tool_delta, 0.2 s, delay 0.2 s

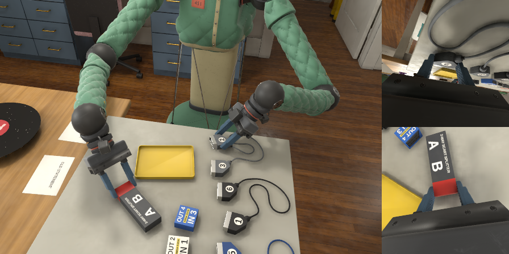R -165 695 528, 42 77 -48, -75 0 -66, 49. L 122 697 732, -63 77 -15, 22 0 -97, 50. Camera 715, 2 66 75, 100 -3 0

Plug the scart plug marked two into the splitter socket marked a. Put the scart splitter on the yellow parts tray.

R506499492500500500490 L483500481499501502490
